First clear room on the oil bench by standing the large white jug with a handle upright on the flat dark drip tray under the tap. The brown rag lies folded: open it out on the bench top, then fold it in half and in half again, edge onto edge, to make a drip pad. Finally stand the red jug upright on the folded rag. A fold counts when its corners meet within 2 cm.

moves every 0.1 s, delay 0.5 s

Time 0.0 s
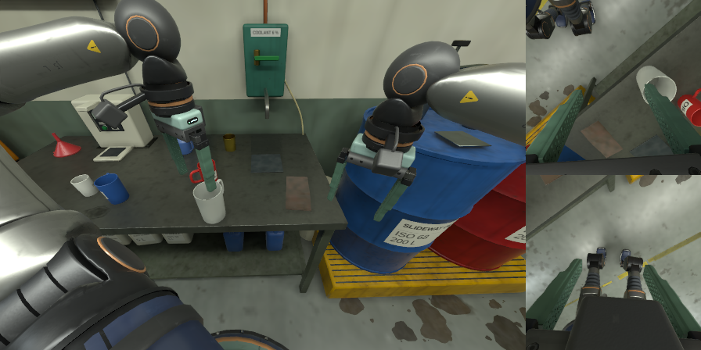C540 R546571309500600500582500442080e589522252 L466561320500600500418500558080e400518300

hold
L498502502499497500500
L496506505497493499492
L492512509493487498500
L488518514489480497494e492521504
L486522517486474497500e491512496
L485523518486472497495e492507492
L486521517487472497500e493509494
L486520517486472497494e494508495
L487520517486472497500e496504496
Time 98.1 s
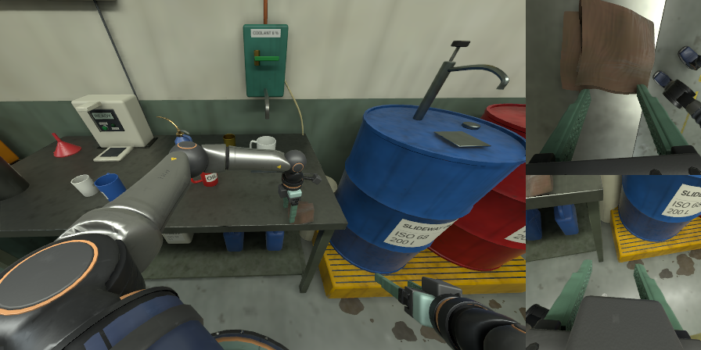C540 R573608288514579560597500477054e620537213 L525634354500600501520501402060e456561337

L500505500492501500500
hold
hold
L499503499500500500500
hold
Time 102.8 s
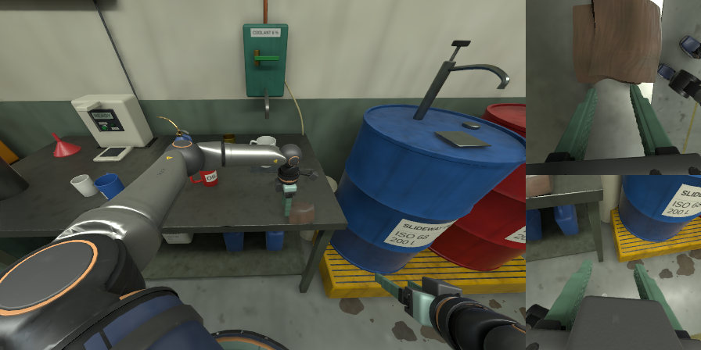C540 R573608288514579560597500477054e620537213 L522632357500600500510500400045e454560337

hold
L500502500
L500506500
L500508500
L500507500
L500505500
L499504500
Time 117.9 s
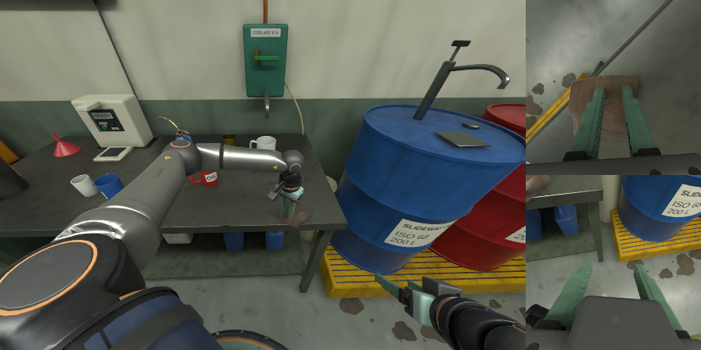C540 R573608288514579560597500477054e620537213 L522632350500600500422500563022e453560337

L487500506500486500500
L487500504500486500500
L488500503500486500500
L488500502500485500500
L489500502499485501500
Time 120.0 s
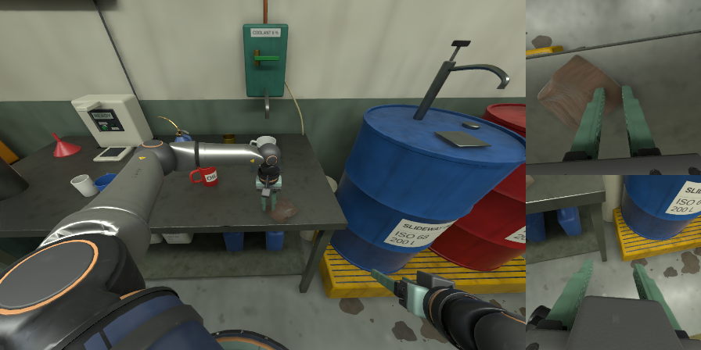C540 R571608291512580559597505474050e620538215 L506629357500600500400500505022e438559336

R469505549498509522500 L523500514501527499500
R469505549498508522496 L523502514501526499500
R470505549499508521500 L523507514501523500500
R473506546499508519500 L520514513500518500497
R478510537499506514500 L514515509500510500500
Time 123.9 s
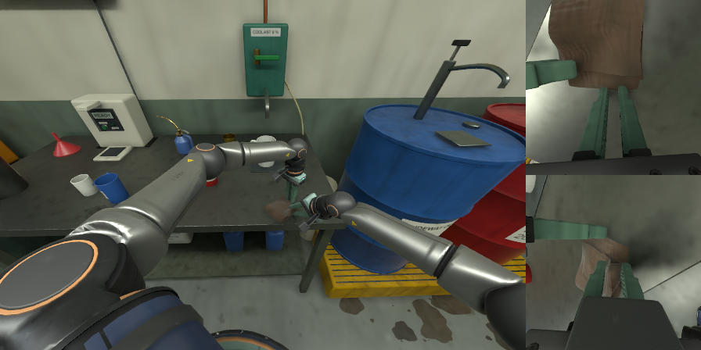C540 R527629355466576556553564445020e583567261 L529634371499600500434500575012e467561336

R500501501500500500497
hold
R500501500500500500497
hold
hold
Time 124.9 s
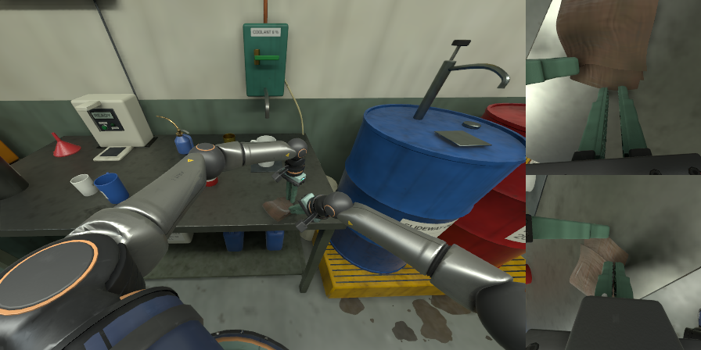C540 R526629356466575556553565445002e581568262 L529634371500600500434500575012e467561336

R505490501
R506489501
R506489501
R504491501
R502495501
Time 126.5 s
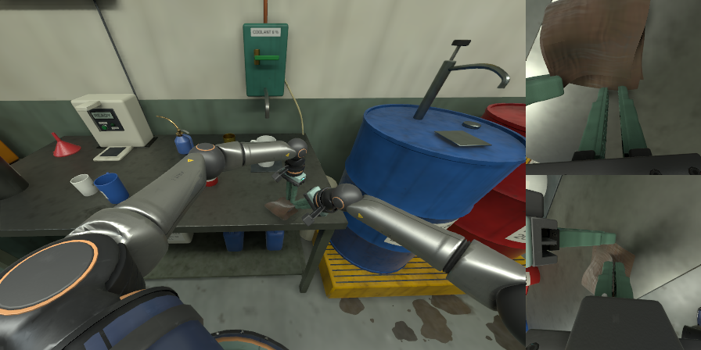C540 R530622356466575556553565446002e585564261 L529634371500600500434500575012e467561336

R496494500513499513500
R496495500510499511500
R498497499507500508500
R499498500504500504500
R500499501502500501500
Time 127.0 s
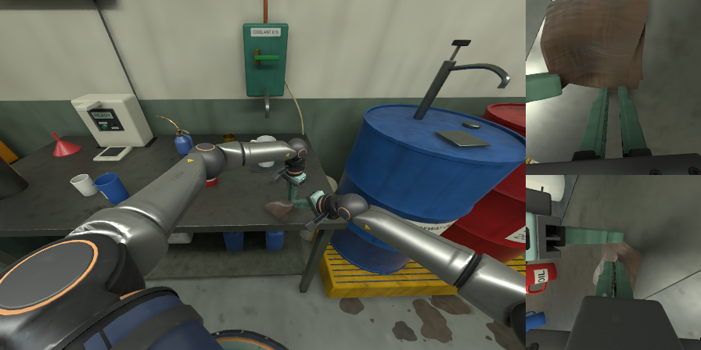C540 R529621356457563565544577454002e590569256 L529634371500600500434500575012e467561336

R500500501
hold
R500501500
hold
R501503501
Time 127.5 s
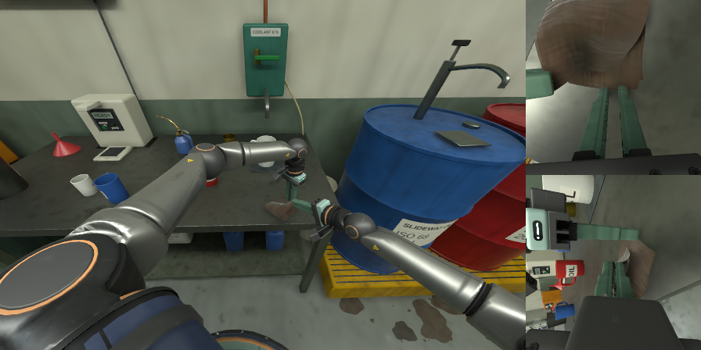C540 R527618356448544573530590468002e593577251 L529634371500600500434500575012e467561336

R502506501
R502510501
R503512501e497503500
R504514502
R504514502
R503513503
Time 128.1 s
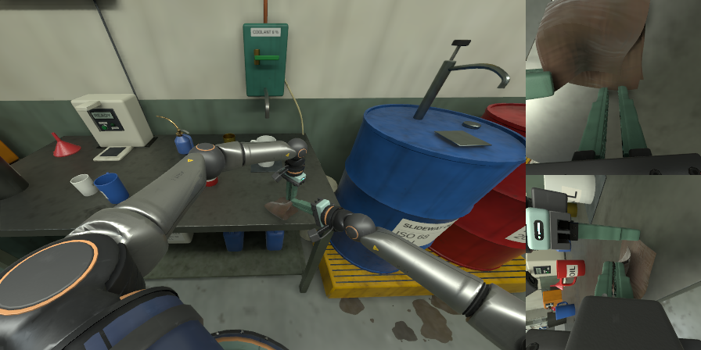C540 R528618356448543573531590469002e593577251 L529634371500600500434500575012e467561336

R503510505
R504509506
R504508505
R504505506
R504503506
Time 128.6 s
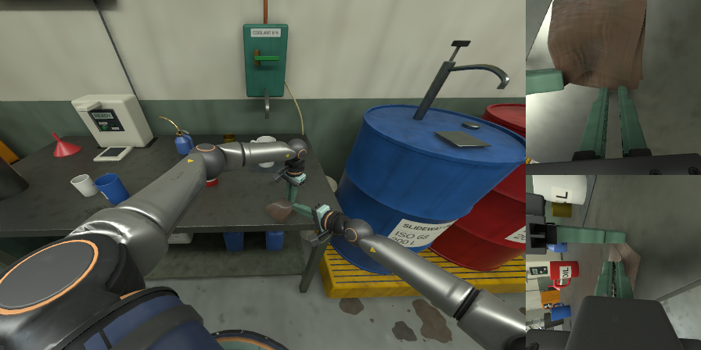C540 R529625356448543573531590468002e591581250 L529634371500600500434500575012e467562336

R504501505
R503501504
hold
hold
R501500501
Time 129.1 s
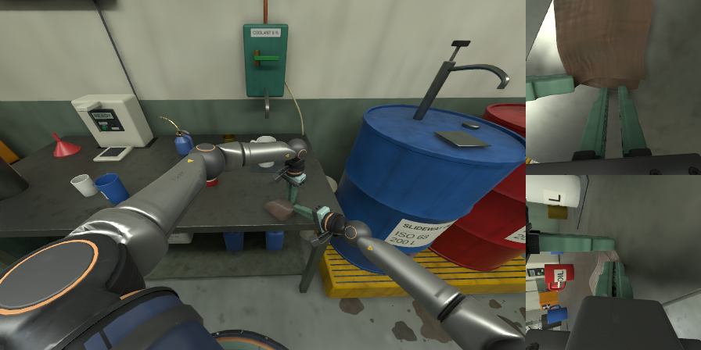C540 R531629359448543573530590468002e587586250 L529634371500600500434500575012e467562336

hold
R501500500500500500490
R501500500
R503500500500500500510
R503500500500500500507
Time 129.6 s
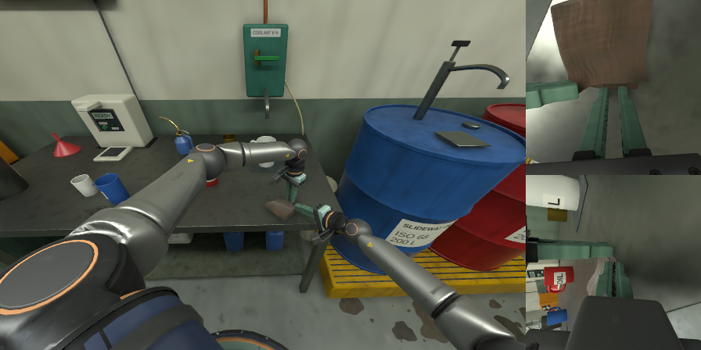C540 R532630360448543573530590468002e586587250 L529634371500600500434500575012e467562336

R501500499500500500507
R501501499
R501500499
R502500498
R504500496
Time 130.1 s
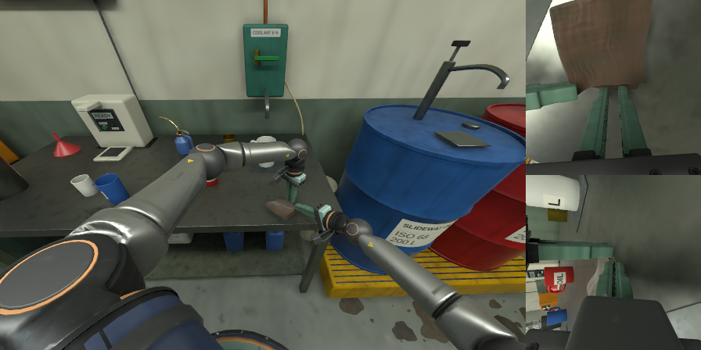C540 R533629360448543573531590468003e586587250 L529634371500600500434500575012e467562336

R507499493
R509498490
R509495488499500499500
R508493488498500499500
R505493491498500499500
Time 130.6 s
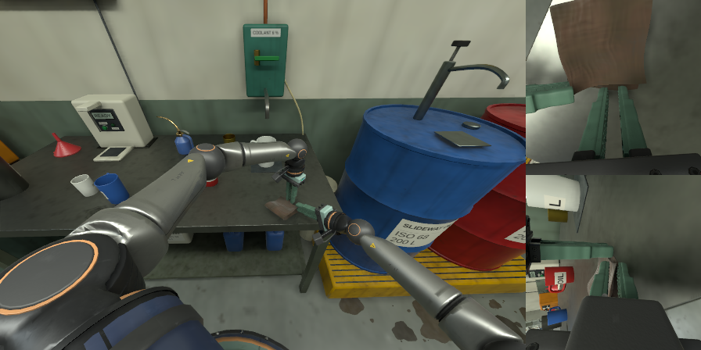C540 R533629360448543573531590469010e587587249 L529634371500600500434500575012e467562336

R503496494498500499500
R501498498
hold
hold
hold
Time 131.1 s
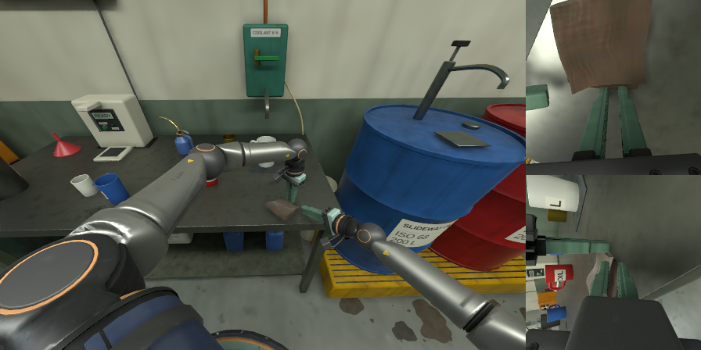C540 R538627354449545573532589467010e595583246 L529634371500600500434500575012e467562336

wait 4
R502498496 L501499501
R505494489e513488494 L501492501500500500503
R510489479 L502482501
R514484470 L499474501500500499504
R515482464 L490469504500497499500
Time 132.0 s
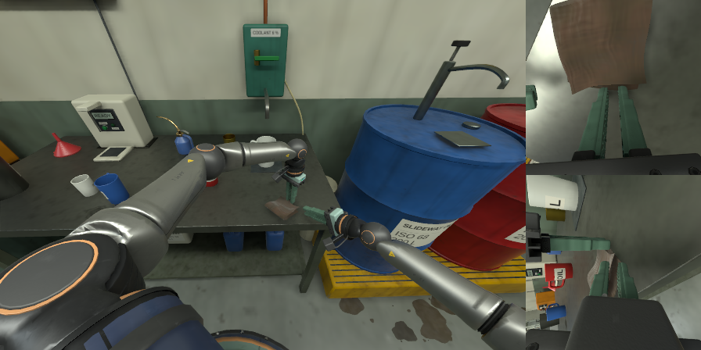C540 R538626353449547572532588466010e597581245 L529634371500600500434500575012e467562336

R515481462 L478468509500492500503
R515481462 L466476514500487500500
R515481462 L456484518500483500500
R514482464 L451489519499482501500
R513483467 L450489520499481500505
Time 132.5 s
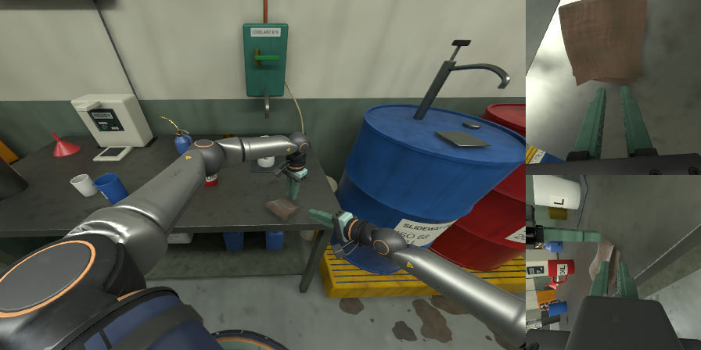C540 R542621344449547572533588466010e605574239 L529627371500600500434500575019e466558337

R510488475 L452490520500481500500
R506492484 L451490520500481501500
R502497493 L452490520500481501500
R501499498 L451489521500481500504
L451489521500481500500
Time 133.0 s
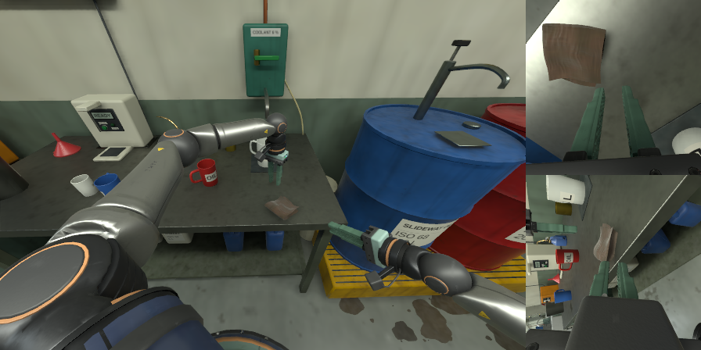C540 R551611324449547572533588466010e618568220 L510616379500600500417500556022e451553338

L452490520500481500503
L451490520500481500500
L452490520500482500500
L456490519500483501500
L463492515500486501500
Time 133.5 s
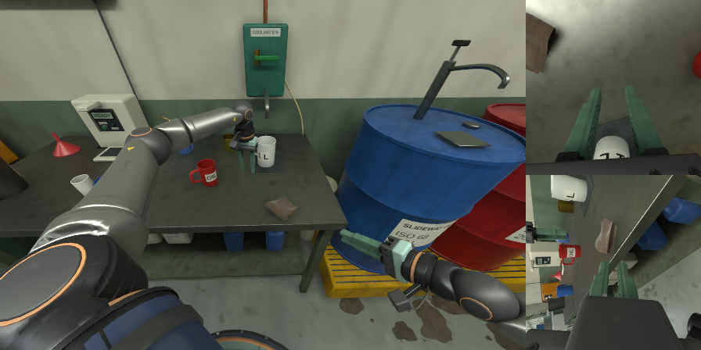C540 R554607316449547572533588466010e621565212 L483610390500600500403500523031e436551335

L474494511500490500500
L483496507500494500503
L493498504
L498500501501499501500
hold
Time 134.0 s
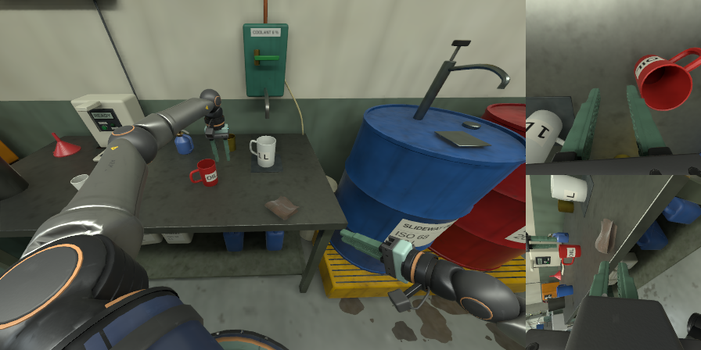C540 R555607316449547572533588466010e621565212 L458604400500600500401500489034e431549334

L500501500500500500500
hold
L501500500
hold
hold
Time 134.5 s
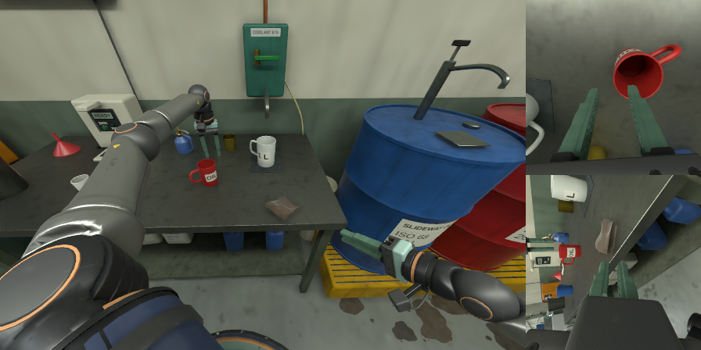C540 R555607316449547572533588466010e621565212 L449602403500600500402500478037e432548334

hold
hold
hold
hold
hold
hold
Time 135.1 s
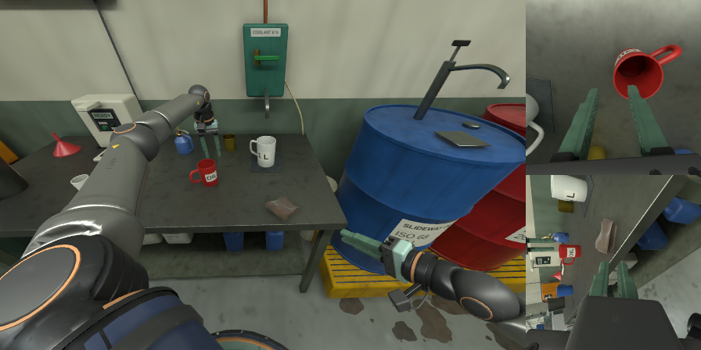C540 R555607316449547572533588466010e621565212 L449602403500600500402500478037e432548334

R500500499 L500504500
L500508499
L500514498
L500519498
L499522497
L499520497500499500500
L499515498
L500511499
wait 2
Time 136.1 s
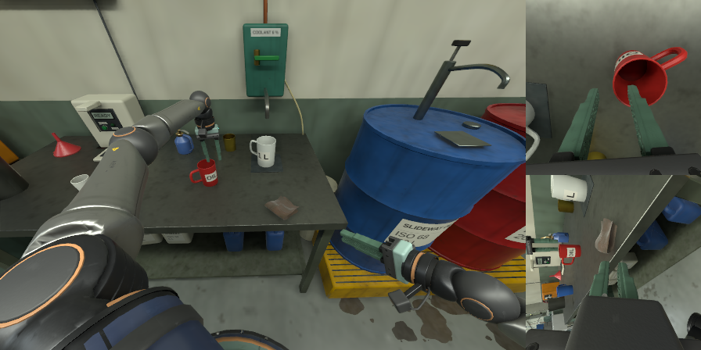C540 R555607316449547572533588466010e621565212 L449608403500600500402500478037e431551334

L500500499500500500495
hold
L500500500500500500495
hold
L500500500500500500495
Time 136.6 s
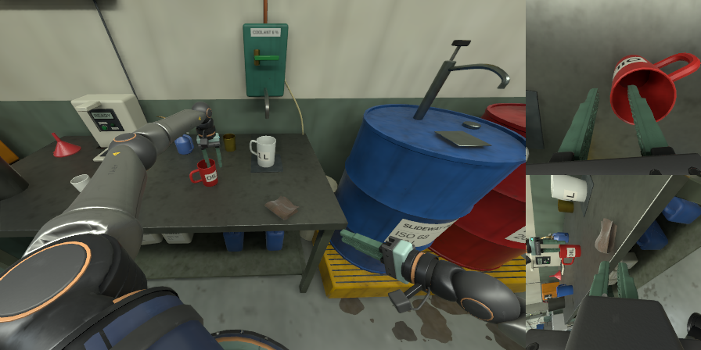C540 R555607316449547572533588466010e621565212 L449615402500600500403500478037e429553333

hold
L500500500500500500495
hold
L500500500500500500495
hold
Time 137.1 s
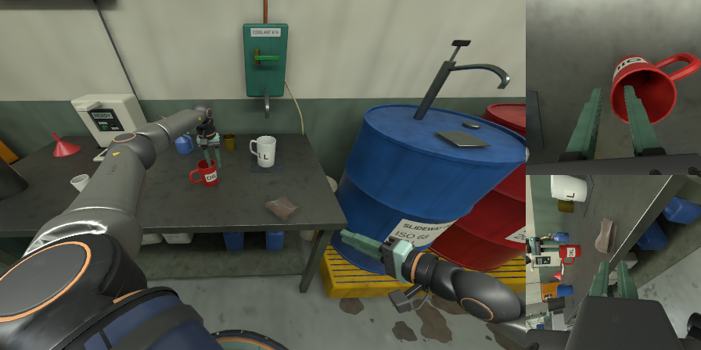C540 R555607316449547572533588466010e621565212 L449615402500600500403500478027e429553333

L500500500500500500496
hold
L500500500500500500497
hold
hold
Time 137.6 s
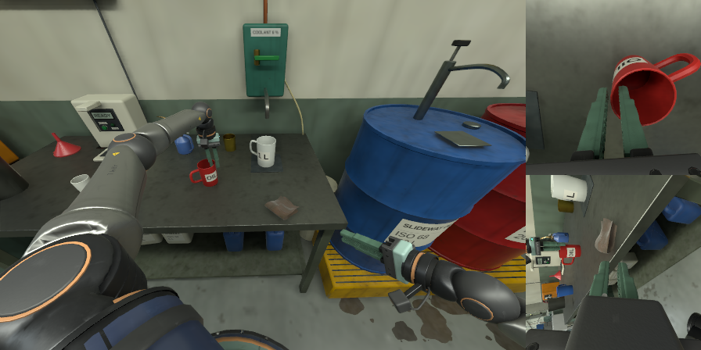C540 R555607316449547572533588466010e621565212 L449615402500600500403500478012e429553333

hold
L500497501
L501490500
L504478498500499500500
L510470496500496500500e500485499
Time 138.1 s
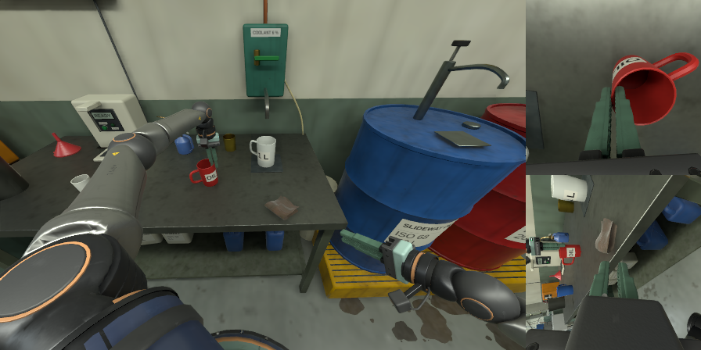C540 R555607316449547572533588466010e621565212 L449615402499600500403499478004e429553333

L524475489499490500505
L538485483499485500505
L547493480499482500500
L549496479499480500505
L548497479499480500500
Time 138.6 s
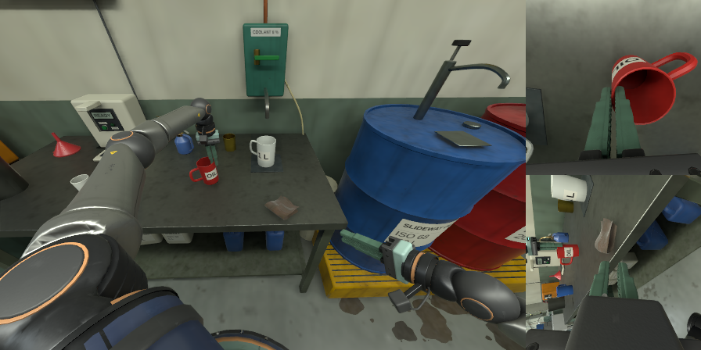C540 R555607316449547572533588466010e621565212 L450610401500600500403500477005e429552333

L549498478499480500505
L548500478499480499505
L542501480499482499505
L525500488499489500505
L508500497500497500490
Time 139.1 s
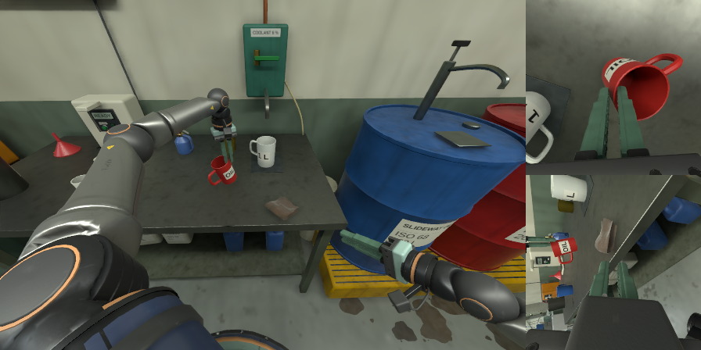C540 R555608316449547572533588466010e621565212 L469603393499600500413500452010e430548333

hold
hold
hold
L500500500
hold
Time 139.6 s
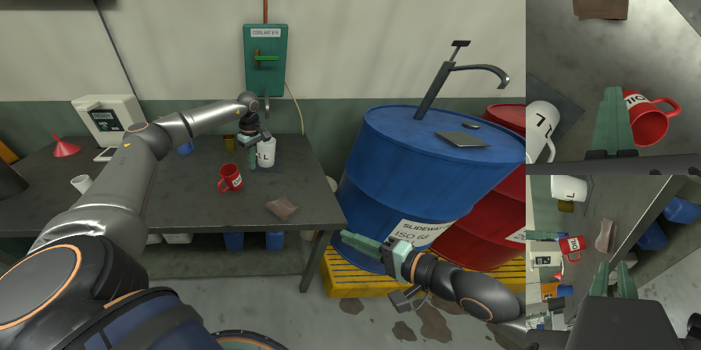C540 R554608316449547572533588466010e621565212 L491602383499600500432500427000e438548336

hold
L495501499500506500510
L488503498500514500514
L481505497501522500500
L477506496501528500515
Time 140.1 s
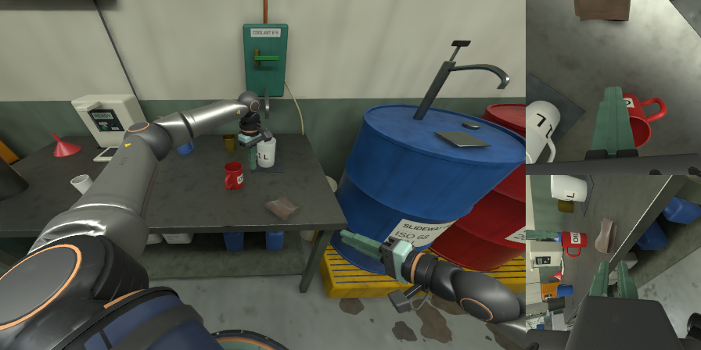C540 R555608316449547572533588466010e621565212 L491602383500600500432500427000e438548336

L475506496500530500500
L475506496500531500509
L475506496500532500500
L476506496501531500510
L475506496501531500500
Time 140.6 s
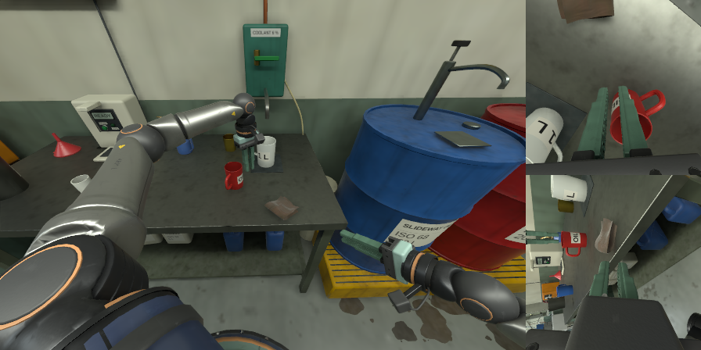C540 R555608316449547572533588466010e621565212 L487604383500600501419500442014e433549334

L476506496500530500505
L480505496500524500500
L486504497500518500500
L492502499500510500500
hold
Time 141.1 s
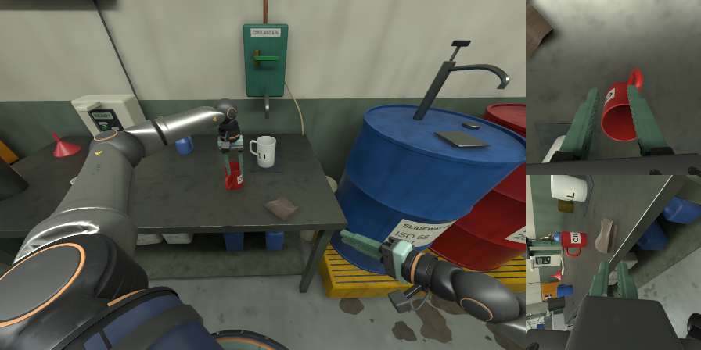C540 R555608316449547572533588466010e621565212 L473607381500600500400500495041e422551330

L500500500
hold
L500501500
L501506500
L501512499500499500500
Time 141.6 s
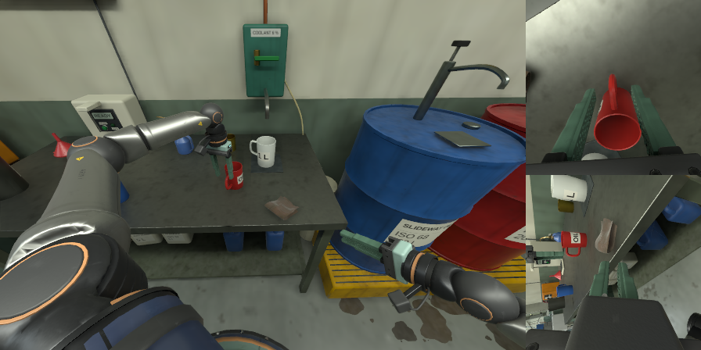C540 R555608316449547572533588466010e621565212 L464609379500600500406500534046e415552326

L501520499500498500500
L501526500500498500500
L502528500500498500500
L502527500500498500500
L501522500500498500500
L500516500
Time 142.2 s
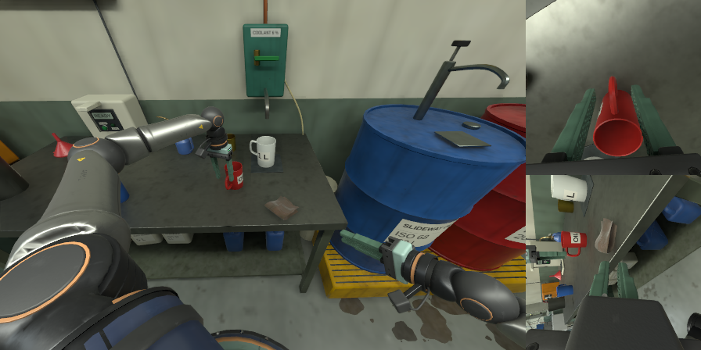C540 R555608316449547572533588466010e621565212 L464613379500600500406500533046e415552326

L500508500
L500502500
hold
L500500500500500500460
L500500500500500500460
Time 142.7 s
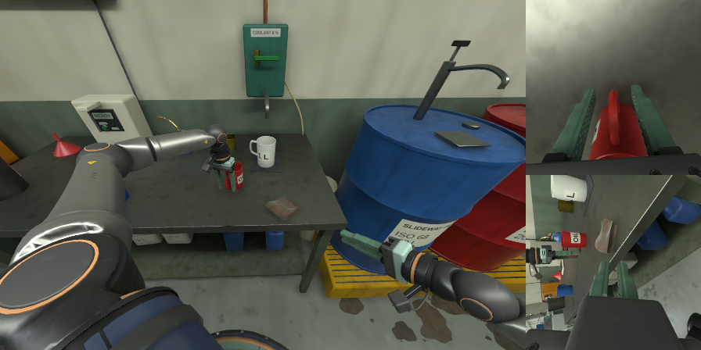C540 R555608316449547572533588466010e621565212 L465626379500600499405500530046e416556327

L500500500500500500460
L500500500500500500465
hold
hold
hold
hold
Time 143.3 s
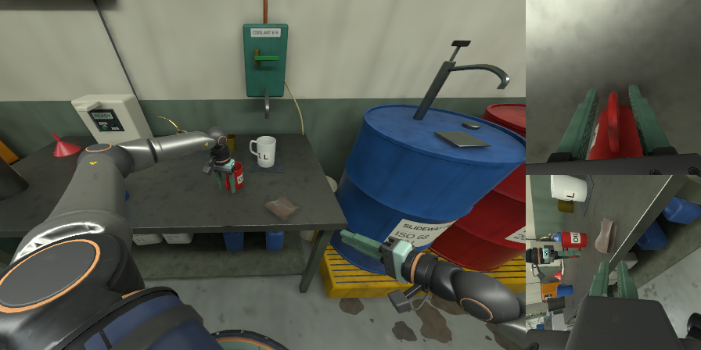C540 R555608316449547572533588466010e621565212 L465628379500600500405500530035e417556327

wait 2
L500494499
L501487499500499500500e499494500
L505476498500497500500e499490500
L511469496500494500500
L523476490500487500500
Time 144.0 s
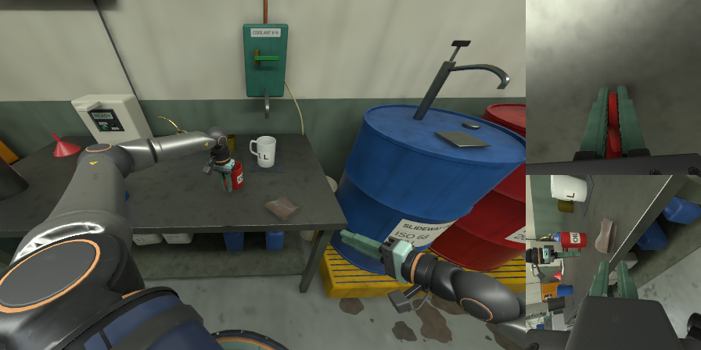C540 R555608316449547572533588466010e621565212 L465628379500600500405500530010e417556327

L536488484500479500500
L541496482499476501500
L542497482499475500500
L540497483499476500500
L540498483499476500500
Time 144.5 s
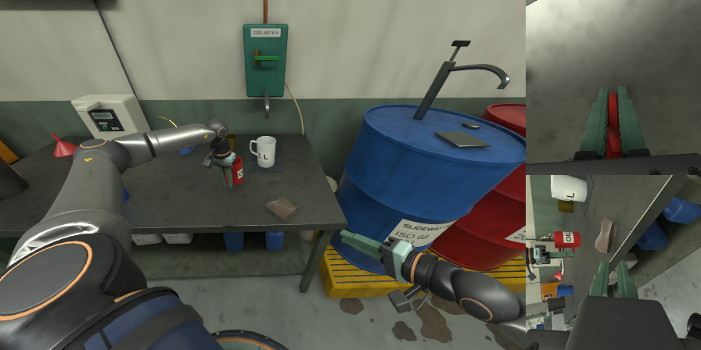C540 R555608316449547572533588466010e621565212 L467619378500600500403500525010e416553327

L540499485499475500500
L540500486500475500500
L539500487500475500500
L538501489500475500500
L537502490500475500500e532498506
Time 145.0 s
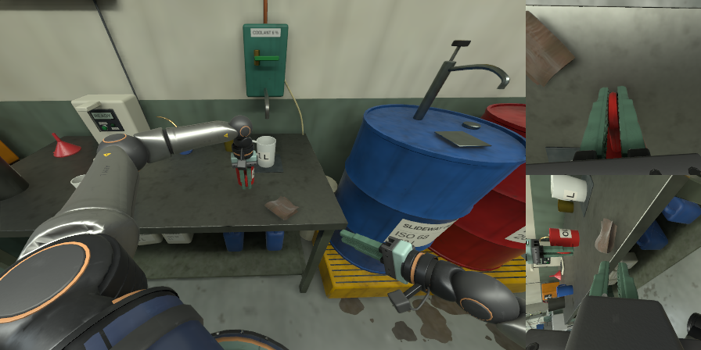C540 R555608316449547572533588466010e621565212 L488615369499600500401499483010e426553332

L537503491500476500500
L536503492500476499500
L536503492500475499500
L535503493500475500500
L534503493499477500500
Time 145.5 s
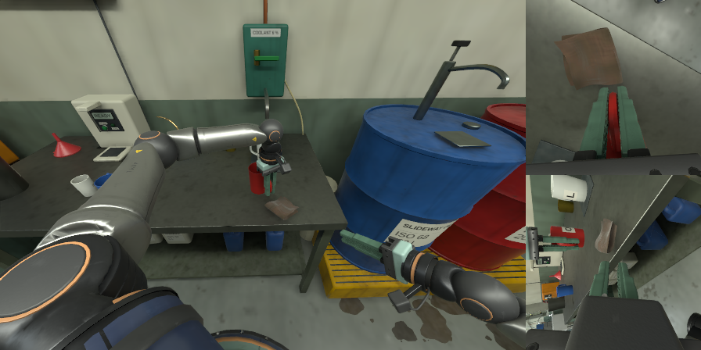C540 R555608316449547572533588466010e621565212 L509615361499600500419500441010e442554337

L525503495500483500500
L517502497500489500500
L508501499500495500500
L502500499500498500500
hold
